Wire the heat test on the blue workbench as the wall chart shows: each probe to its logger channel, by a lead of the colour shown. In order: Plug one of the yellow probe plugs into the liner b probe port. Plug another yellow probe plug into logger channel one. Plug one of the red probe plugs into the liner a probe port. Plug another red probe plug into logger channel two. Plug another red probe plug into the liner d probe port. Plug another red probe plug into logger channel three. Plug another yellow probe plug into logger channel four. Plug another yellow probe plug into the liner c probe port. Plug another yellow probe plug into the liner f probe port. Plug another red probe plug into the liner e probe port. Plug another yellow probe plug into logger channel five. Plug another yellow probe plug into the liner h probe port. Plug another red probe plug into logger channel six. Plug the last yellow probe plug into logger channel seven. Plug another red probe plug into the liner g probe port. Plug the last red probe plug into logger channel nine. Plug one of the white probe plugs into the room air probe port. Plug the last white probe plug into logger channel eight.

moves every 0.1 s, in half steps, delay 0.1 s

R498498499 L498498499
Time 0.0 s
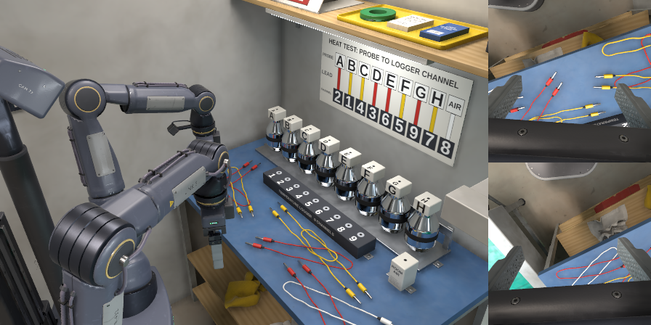C532 R473673438500600500488500599110e439603368 L461685536500600500488500599110e396605498

B502503504
B508511515
R500500500 L500500500 B516522530
B522533544
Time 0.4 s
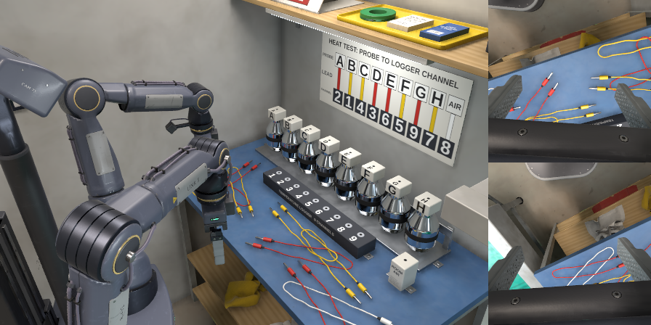C532 R473672443500600500485500599110e441603371 L459684540500600500485500599110e395605500

B528543556
B532549564
B534553569
B533553570
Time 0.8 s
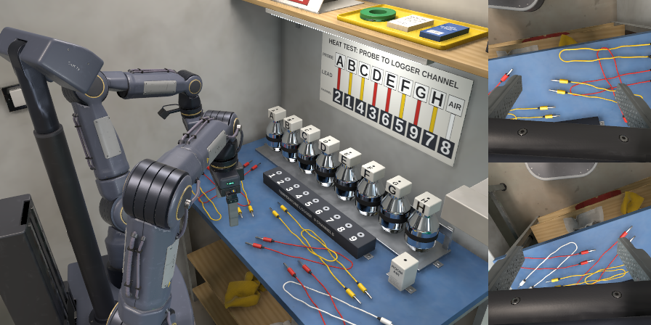C532 R478672476500600500468500595110e456603397 L447685570500600500468500595110e392605517

B532550567
B530547563
B525539551
B520530540
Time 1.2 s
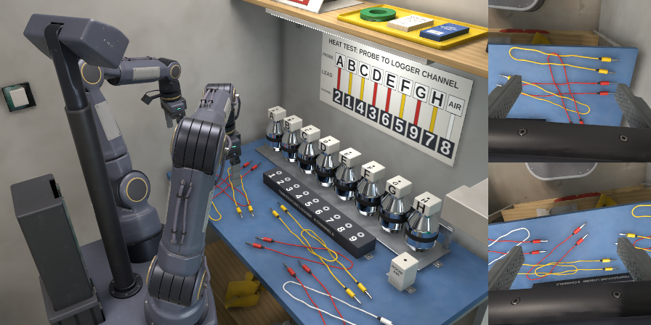C532 R476673514500600500451500587110e470603432 L427685600500600500451500587110e383605537

B513518525
hold
hold
hold
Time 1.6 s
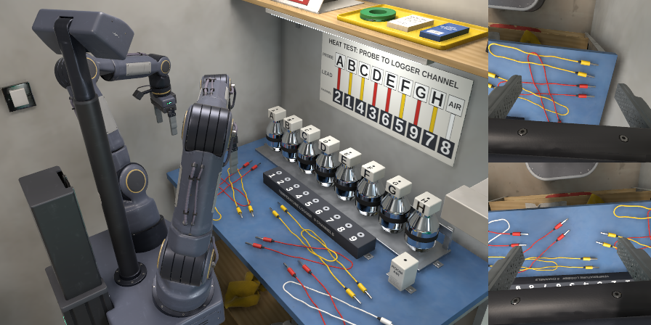C532 R473672525500600500446500584110e473603447 L420685608500600500445500584110e378605544

hold
R499500502 L499500502
L499500498
L495504497502504506500
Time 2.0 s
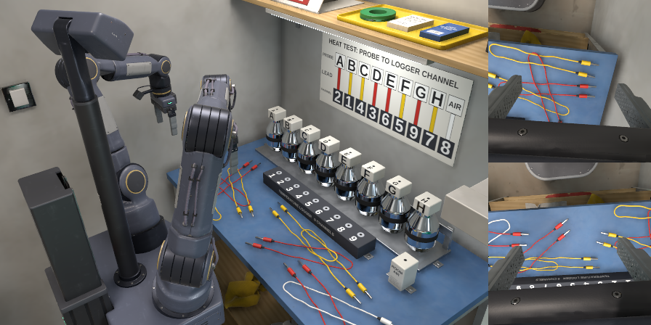C532 R473672525500600500446500584110e473603447 L420685608500600500446500584110e378605545

L490516501500512515500
L485528505501520523500
L478540511501526529500
L474546516501534537500
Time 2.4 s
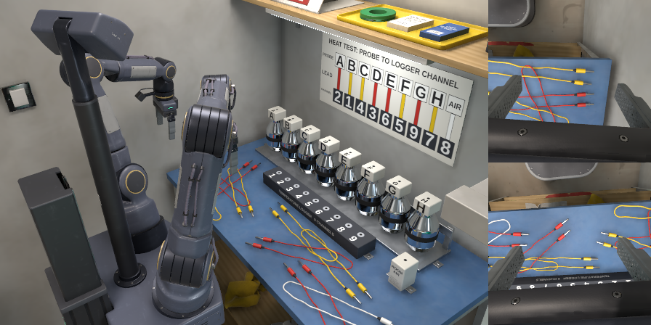C532 R473672525500600500446500584110e473603447 L418690609488599501455494589110e380606548

L471552521500542542500
L473554527499550544500e534518563
L477558534497556545500e528528573
L483560539496560543500e526534578
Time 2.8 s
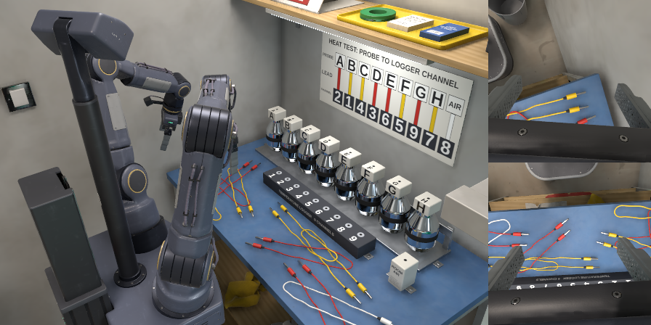C532 R474672525500600500446500584110e473603447 L412701614459591509490486598110e388608558

L498562540495566539500e526540578
L510564541494568535500e520548578
L522568539494570529500e513556578
L536566535496568522500e505560572
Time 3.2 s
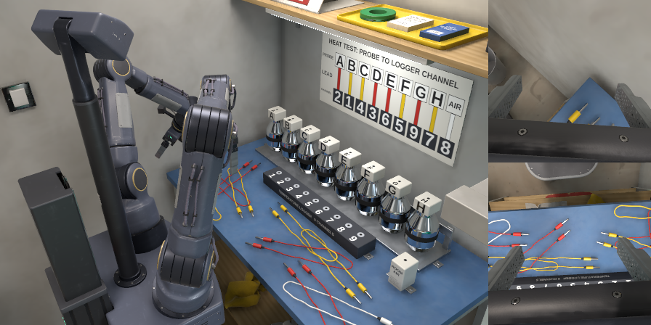C532 R473673525500600500446500584110e473603447 L412715624445578529541495591110e393616575

L546562528496564514500e499560565
L553558522497560509500e493560559
L555552517499554502500e489560552
L553542511502546499500e486554542
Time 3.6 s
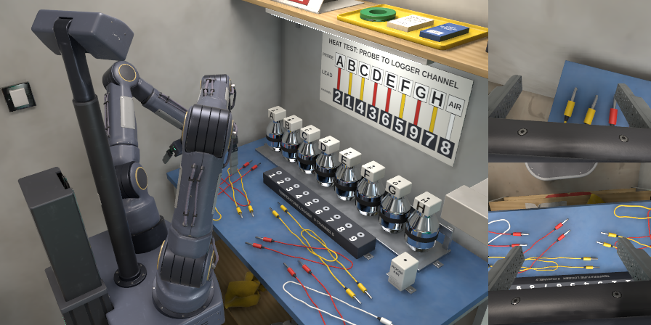C532 R473672525500600500446500584110e473603447 L422729630455574550577503564110e393629590

L549532504501538498500e487548533
L540522500501528496500e489538524
L529514499501520496500e489528518
L516506499501512498500e495516510
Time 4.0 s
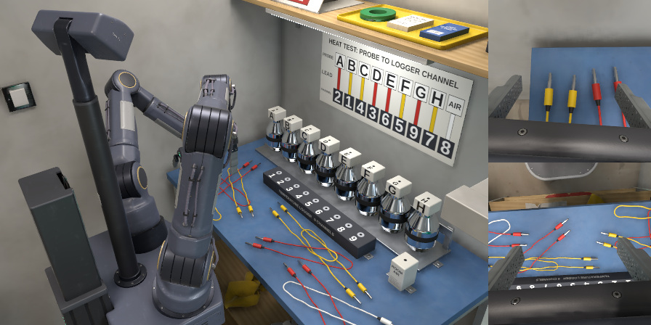C532 R473672525500600500446500584110e473603447 L432735631471575560590501543110e390640597

Le497508505
hold
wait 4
L499496496
hold
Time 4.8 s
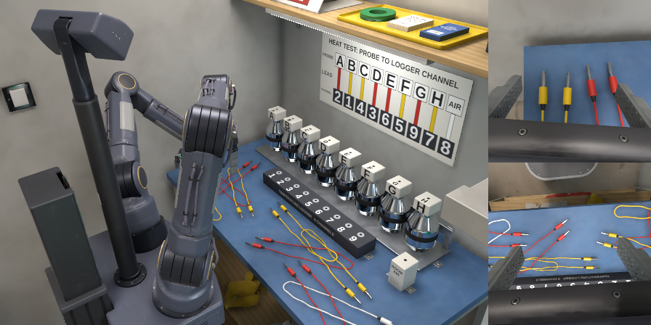C532 R473672525500600500446500584110e473603447 L434736631474575561592500539110e389642598

L499496496
hold
hold
L499504498502500499460
L499512498502500499460
